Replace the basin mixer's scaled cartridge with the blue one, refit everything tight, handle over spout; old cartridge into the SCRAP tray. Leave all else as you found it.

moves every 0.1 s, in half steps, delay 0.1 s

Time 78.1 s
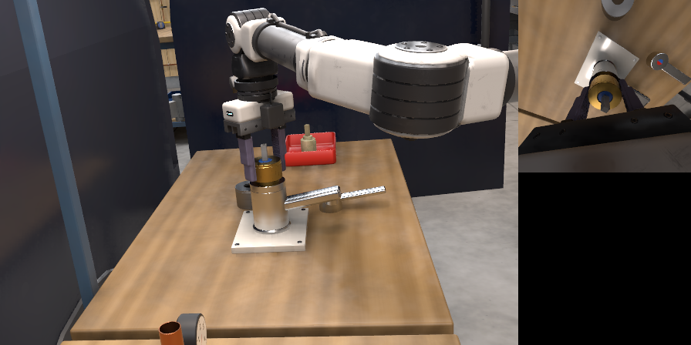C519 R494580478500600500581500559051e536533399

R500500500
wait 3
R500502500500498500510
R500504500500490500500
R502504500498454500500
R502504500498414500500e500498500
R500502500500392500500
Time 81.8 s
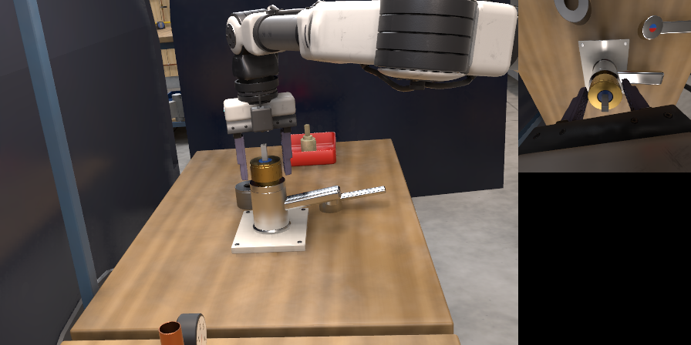C519 R495581477500600500600500509051e538519399

hold
hold
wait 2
R498500500500546500500e500504498
R498500500500592500500
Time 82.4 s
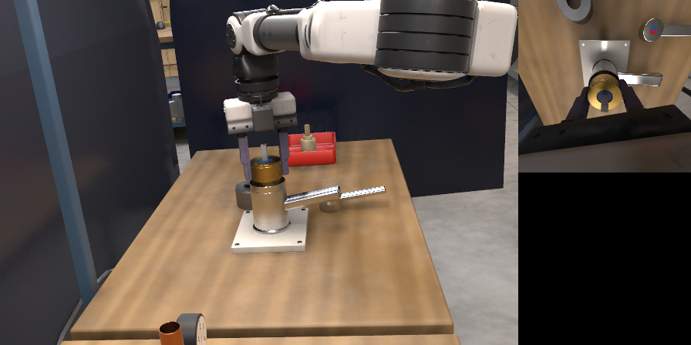C519 R495581477500600500600500507051e538519399

R498500500500610500500e498514498
R498500500500612500500
R498500500500612500500e498512500
R498500500500614500500
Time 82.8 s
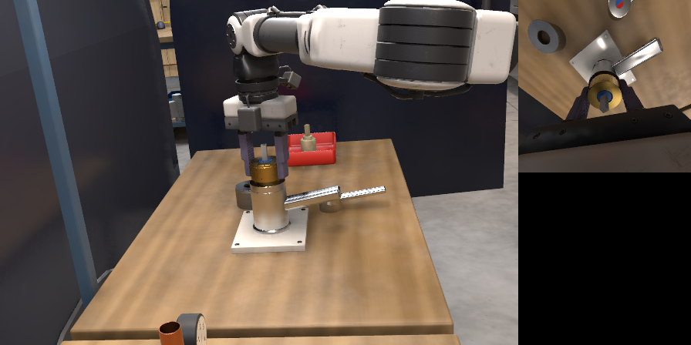C519 R495581477500600500575500434051e537522399

R498500500500614500500e498512500
R498500500500612500500
R498502500500612500500e498512500
R498502502500614500500
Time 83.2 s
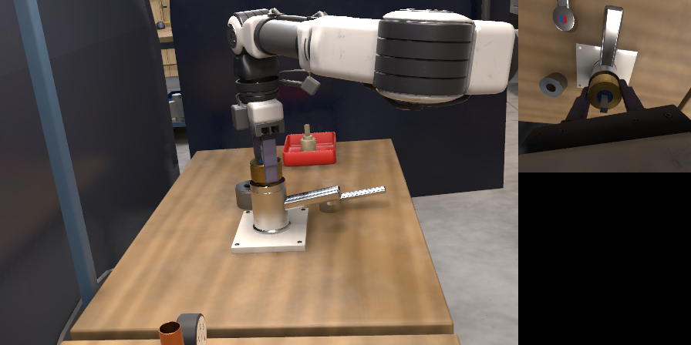C519 R495581477500600500503500400051e537525399

R498502502500614498500e498510502
R498502502500614498500
R498502502500612500500e498510502
R498502502502612500500
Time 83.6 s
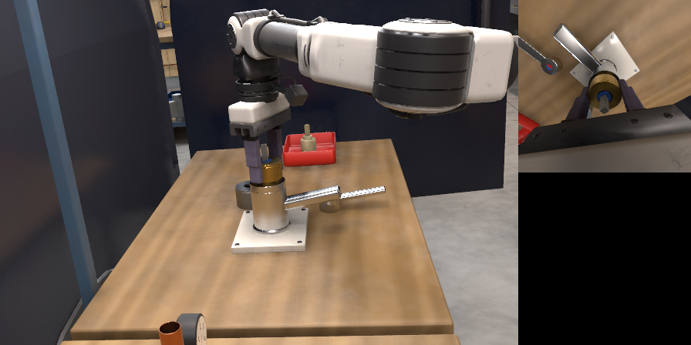C519 R495581477500600500428499431051e537528399

R500502502502614498500e498508502
R500502502502614498500
R500502502502614498500e498510502
R500502502500612498500
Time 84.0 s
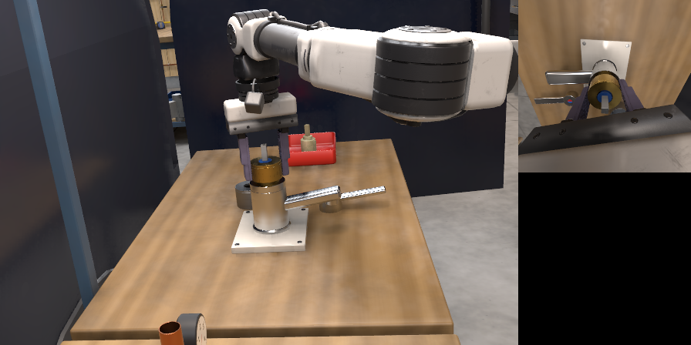C519 R494581477499600500400499506051e536530398

R500502502500612498500e498506504
R500502502500612498500
R502502502500612498500e498504504
R502502502500612498500
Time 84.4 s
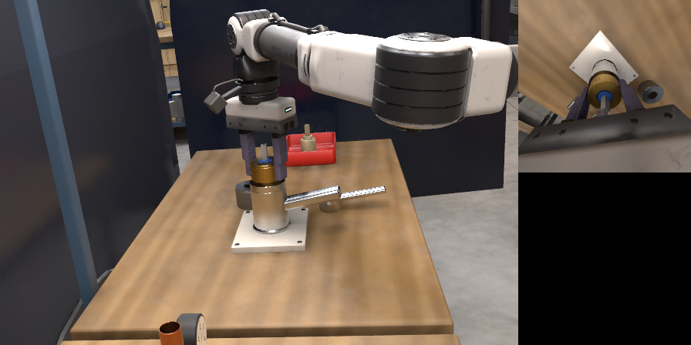C519 R494581477499600500436499577051e536531398

R502502502500612498500e498504504
R502502502500612498500
R502502502500612498500e498506504
R502502500500612498500
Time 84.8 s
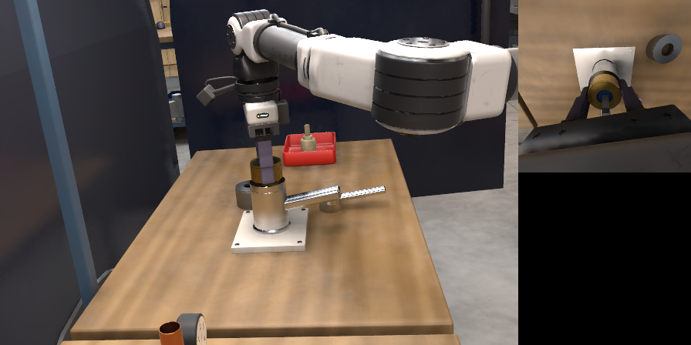C519 R494581477499600500513500599051e536532399

R502502500500612498500e498504504
R502502500500604498500
R502502500500566498500
R502502500500526500500
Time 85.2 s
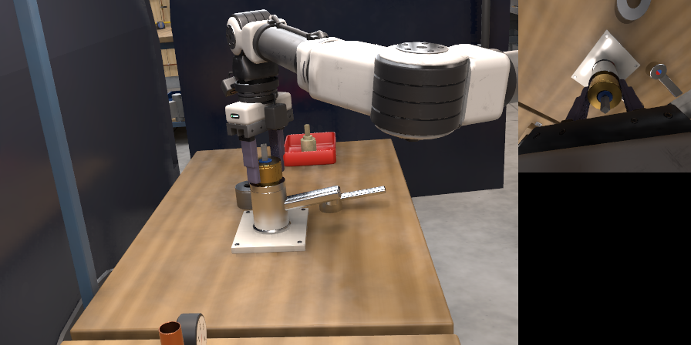C519 R494581477500600500578500563051e536534399

hold
hold
R500500500
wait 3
R500500500500498500510
R502502500500488500500
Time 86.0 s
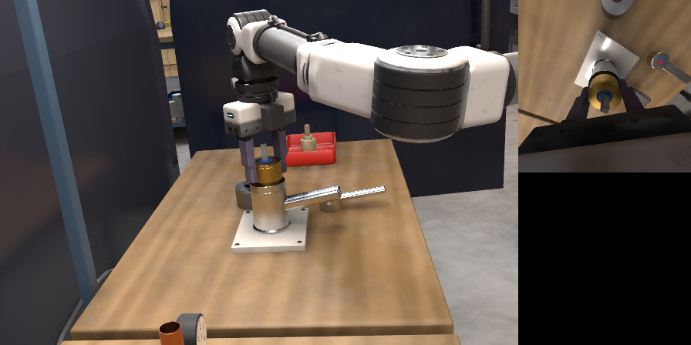C519 R494581477500600500581500559051e536534399

R502502500498450500500
R502502500498412500500e500498500
R500502500500394500500
R498500500500390500500e500494500
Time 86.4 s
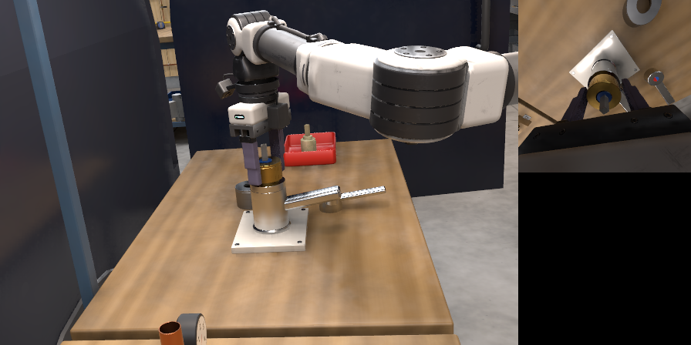C519 R494581477500600500539500592061e536534399

R500500500500390500500
R500498500498390500500e500488502
R500500500498388500500
R500500500500388500500
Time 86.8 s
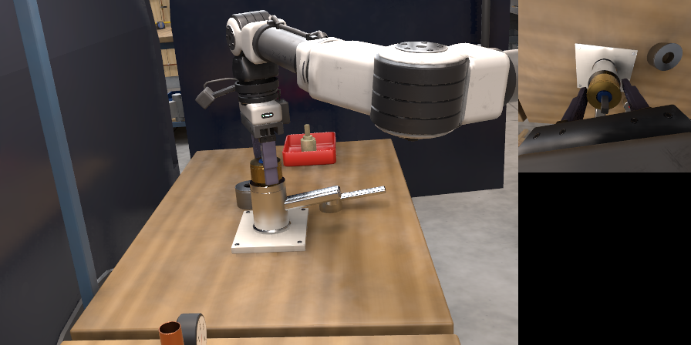C519 R494581478500600500460500592061e536533399

R500500500500390500500e502494496
R500500500498390500500
R500500500498390500500e500488502
R500500500500390500500
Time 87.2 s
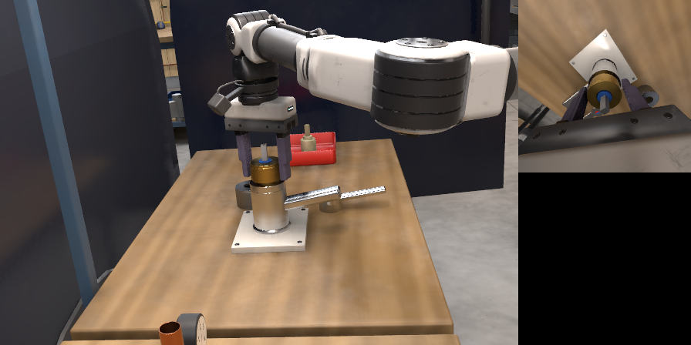C519 R494581478500600500406500534061e536531399

R500500500500390500500
R500500500500390500500e500490502
R500500500500390500500
R500498500498390500500
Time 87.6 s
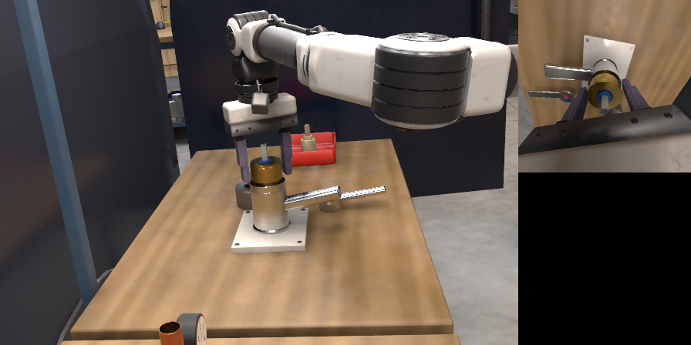C519 R494581477500600500411500455061e536530399

R500500500498390500500e500492502
R498500500500390500500
R500500500500388500500e502488498
R500500500500388500500
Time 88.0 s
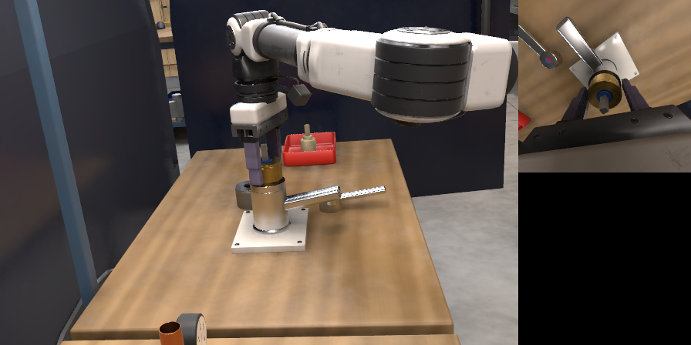C519 R494581477500600500472500404061e536528399

R500500500498390500500
R500500500500390500500e502490498
R500500500500390500500
R500500498500390500500e502486500
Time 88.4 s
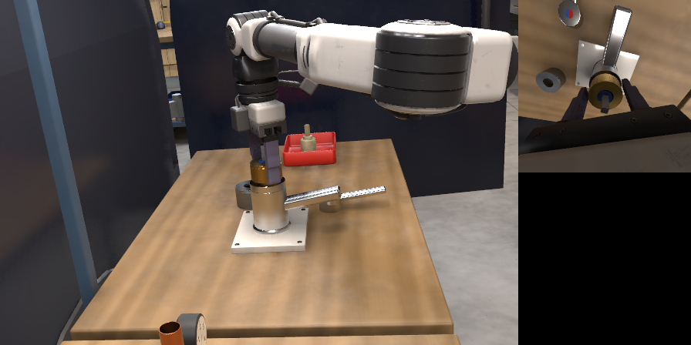C519 R494581477500600500551500414061e537526399

R500500500500390500500
R500498500500390500500
R500498500500390500500e502482502
R500500500498396500475
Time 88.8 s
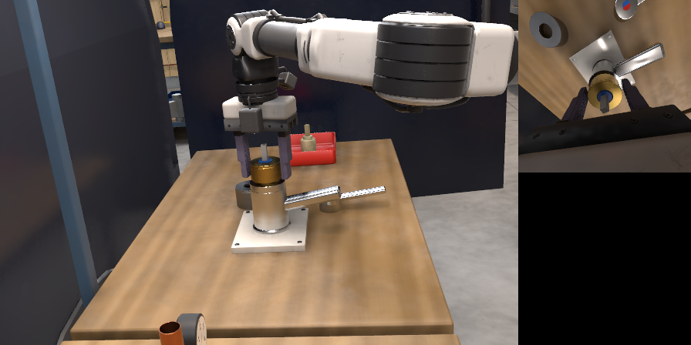C519 R494581477500600500598500478061e537523399

R500500500500430500500
R500500502500468500500
R500500500
hold
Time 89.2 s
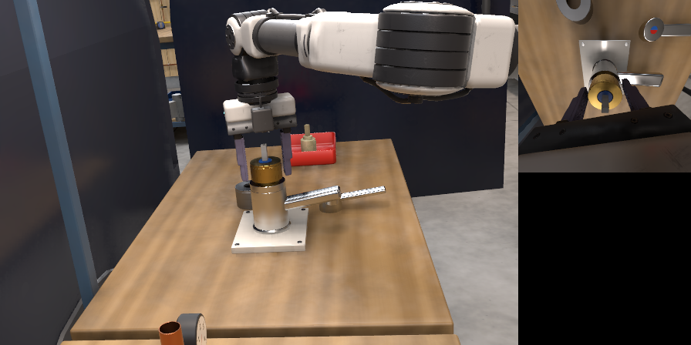C519 R494581478500600500599500511050e537522399

hold
hold
hold
R500500500500546500500
R500500500500592500500e500510496
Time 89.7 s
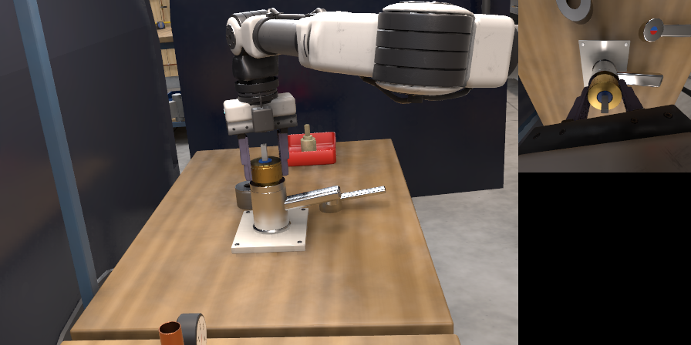C519 R495581478500600500600500498050e537523399

R500500500500610500500
R498500500502610500500e500510496
R498500500502612500500
R498500500500612500500e500508498
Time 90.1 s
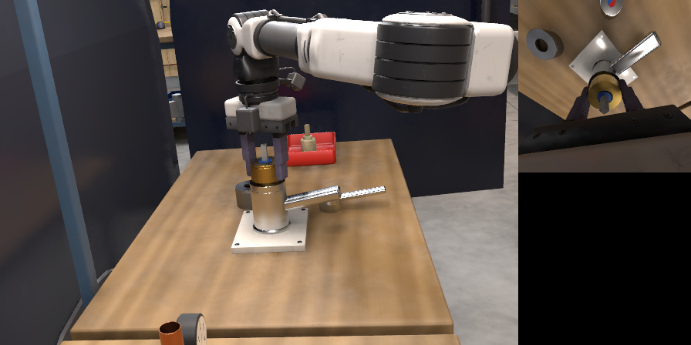C519 R495581477500600500567500426050e537526399

R498500500500612500500
R498502500500612500500e498508502
R498502500502612500500
R498502502502610498500e498508502
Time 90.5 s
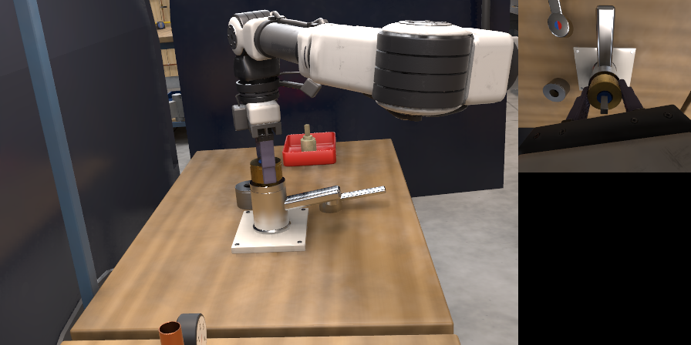C519 R495581477499600500491500400050e537528399

R498502502500610498500
R498502502502612500500
R498502502502612500500e498510502
R498502502502612498500
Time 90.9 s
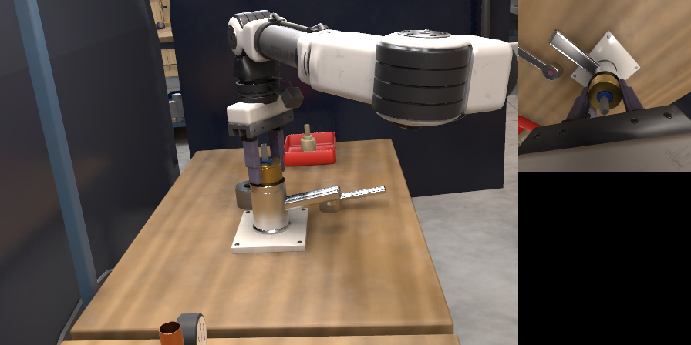C519 R495581477500600500421499439050e536530398

R498502504502612498500e498504504
R500502504502612498500
R500502504502612498500e498506504
R500502504502612498500
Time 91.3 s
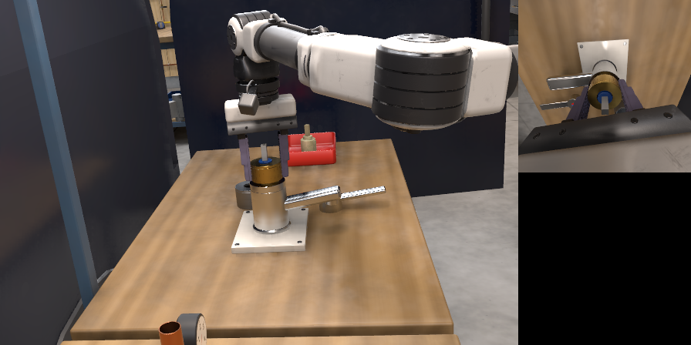C519 R494581477499600500401499516050e536531399

R500502504502612498500e498506504
R502502504500612498500
R502502504500612498500e498506504
R502502502500612496500
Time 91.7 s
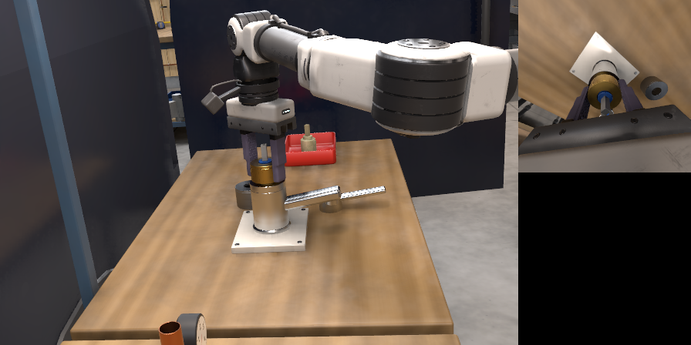C519 R494581477499600500445499583050e536532399

R502502502500612496500e498504504
R502502502500612498500
R502502502500612498500e498504504
R502502502500612498500
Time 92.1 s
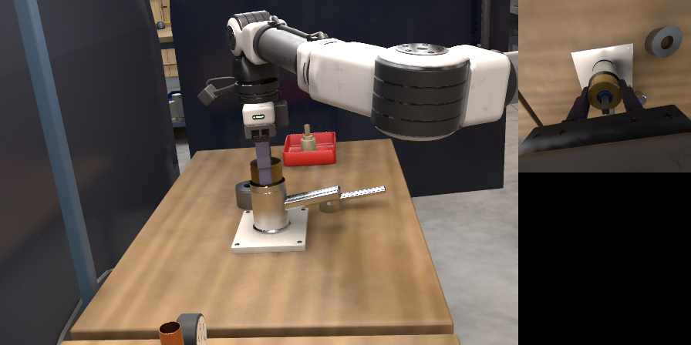C519 R494581477499600500524500597050e536534399

R502502500500612498500e500502500
R502502500500604498500
R502502500500566498500
hold
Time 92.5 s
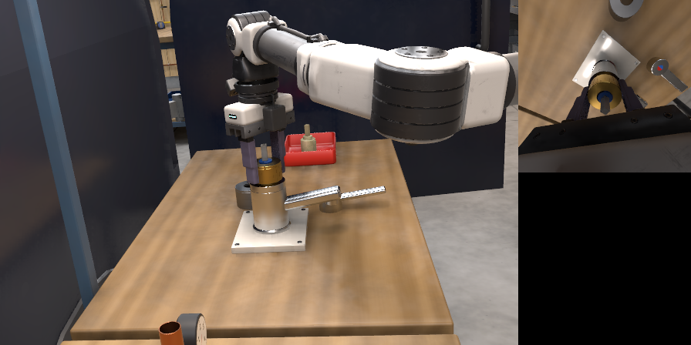C519 R494581478500600500580500560050e536534399

hold
hold
R502502500498498498511
R502502500498488498500
R502502500500452500500e500496500
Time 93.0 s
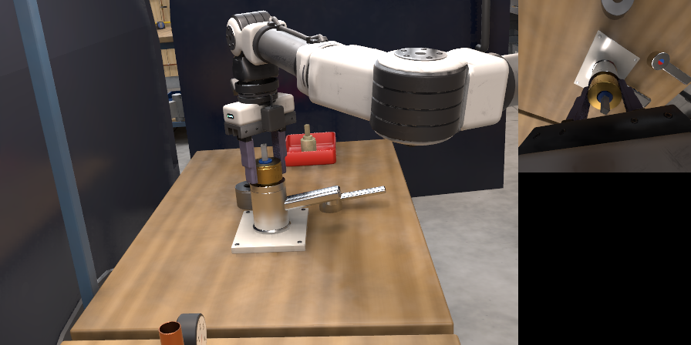C519 R494581477500600500580500560050e536535399

R502502500500412500500
R500498498498392500500e500490502
R498500500498388498500
R498500500500388500500
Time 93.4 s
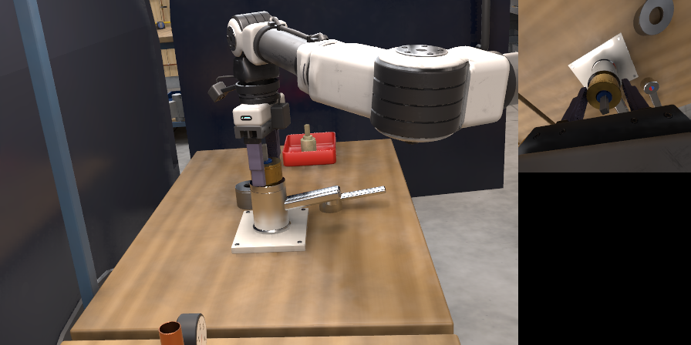C519 R494582477500600500519500598061e536534399

R500500500500388500500e500492500
R500500500500388500500
R500498500498390500500
R500500500498390500500e500496500
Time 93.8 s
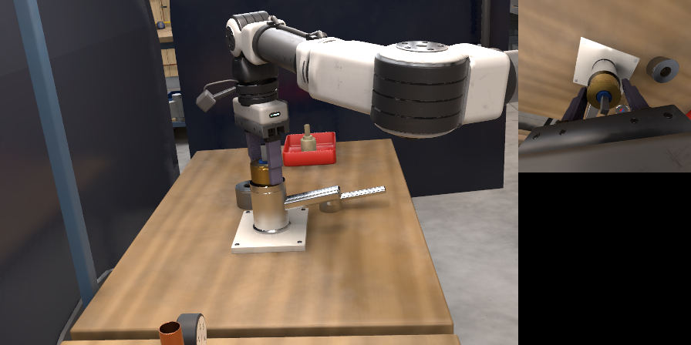C519 R494582478500600500441500581061e536533399

R500500500500388500500
R500500498500388502500e502492496
R500500500498390500500
R500500500498390500500e500490502
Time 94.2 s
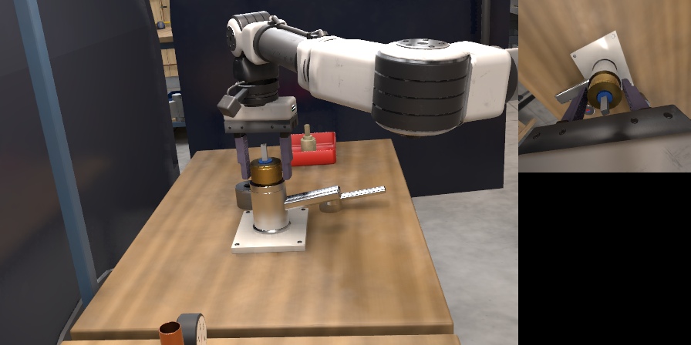C519 R494582477500600500401500512061e536532399

R500500502500396500475
R500500500500430500500
R500500500500468500500
hold
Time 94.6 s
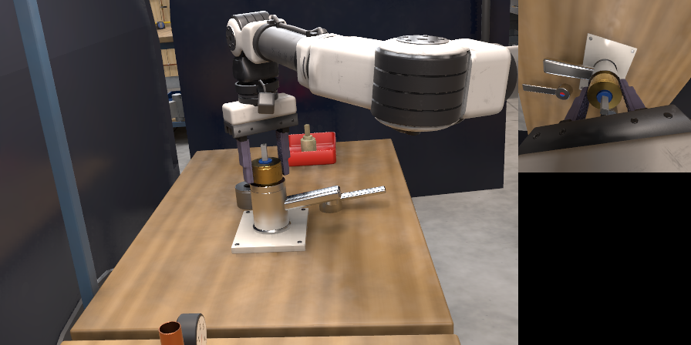C519 R494582477500600500408500460051e536531399

R500500500500498500500
hold
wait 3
R500500500500546500500e500498500
R500500500500592500500
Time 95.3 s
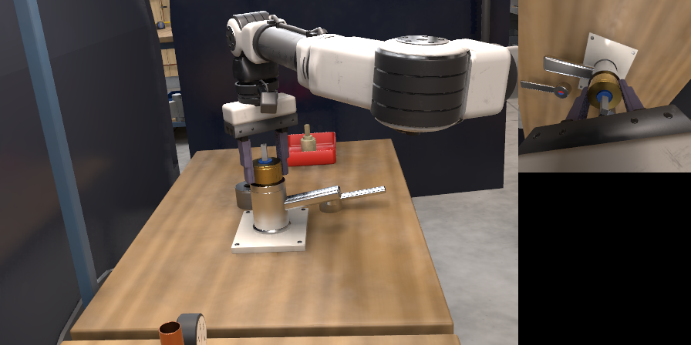C519 R494582477500600500407500463051e536531399

R500500500500610500500e500502500
R500500500502610500500
R500500500502612500500e500502500
R500500500502608498500
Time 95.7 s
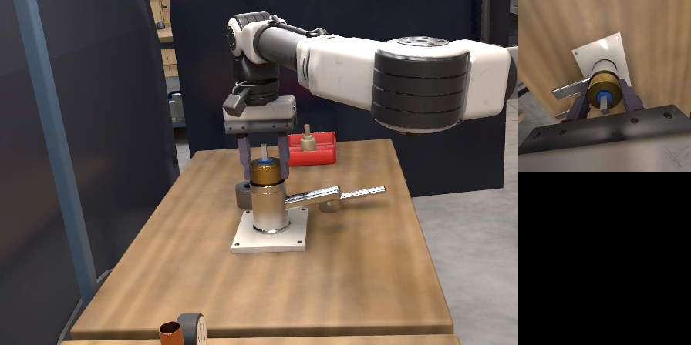C519 R494582477500600500409500541051e536532399

R500500500500586500500
R500500500500564500500e500500500
R500500500500554500500
R500500500500552500500
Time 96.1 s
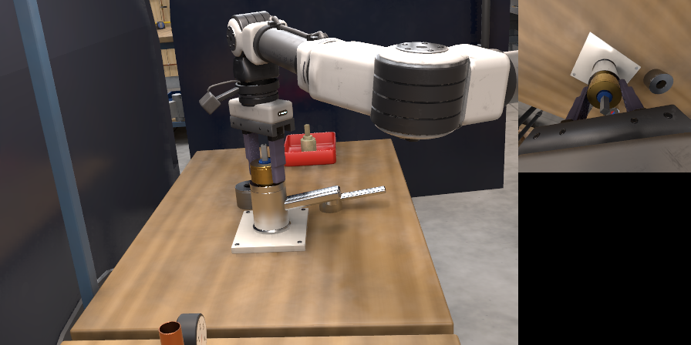C519 R495582477500600500447500585051e536532399

R500500500500552500500
R500500502500552500500e500502500
R500500502500552498500
R500500502500552498500
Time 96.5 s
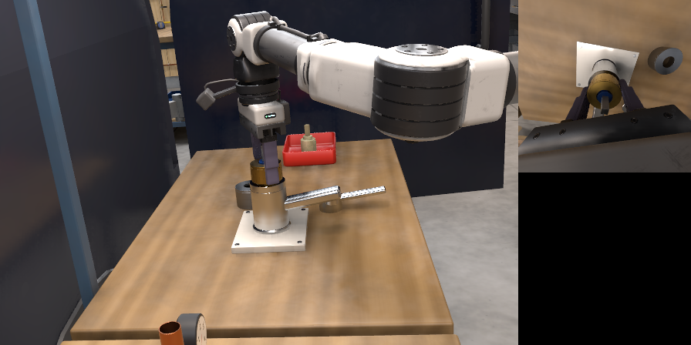C519 R495582477500600500482500598051e536533399

R500500502500554500500e500500500
R500500502500554500500
R500500500500542498500
R500500502500528498500
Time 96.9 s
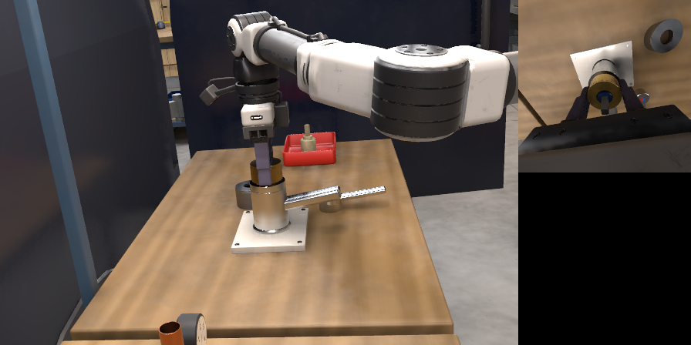C519 R494582477500600500519500598050e536534399

R500500502500520500500
R500500502500522500500
R500500500500496500500
hold
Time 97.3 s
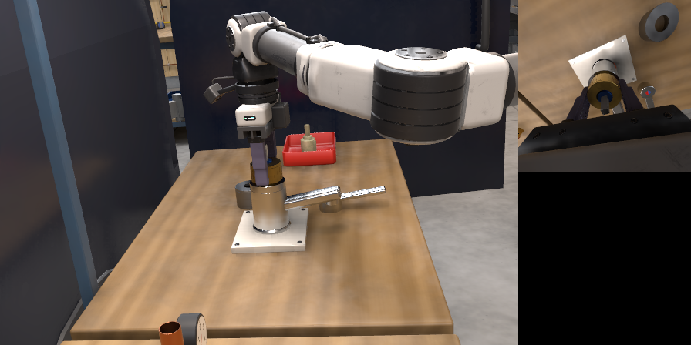C519 R495582477500600500529500596050e536535399

hold
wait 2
R500500500500494500513
hold
hold
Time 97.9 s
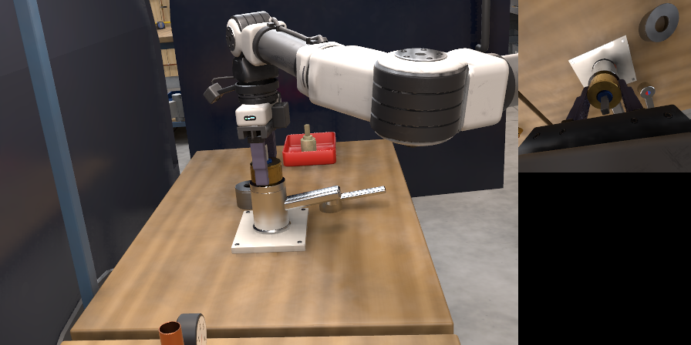C519 R494582477500600500527500596055e536535399

hold
R500494500
R500476500500498500500
R500454500500498500500
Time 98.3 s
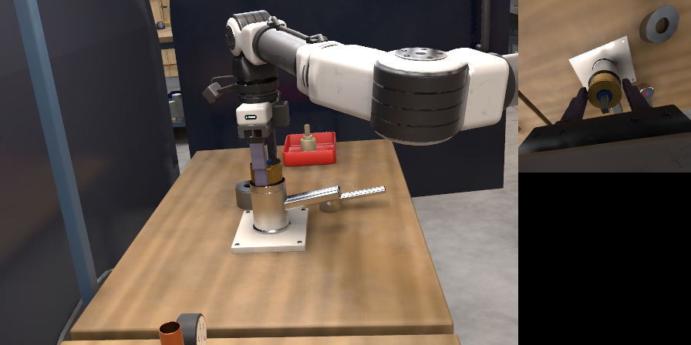C519 R494579477500600500525500597063e536534399

R500436500500496500500e500464506
R497430510502496504519e501442510
R492432536501494512500e499440522
R484446563503492522500e492456538
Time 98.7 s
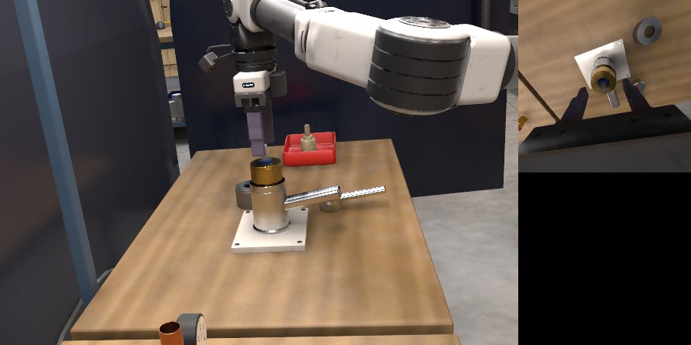C519 R494566480496600501521500598063e536524402

R477476587504492532500e485476549
R474504595506492536500e483492553
R474522597508494539500e485496551
R475536591508494541500e485506549
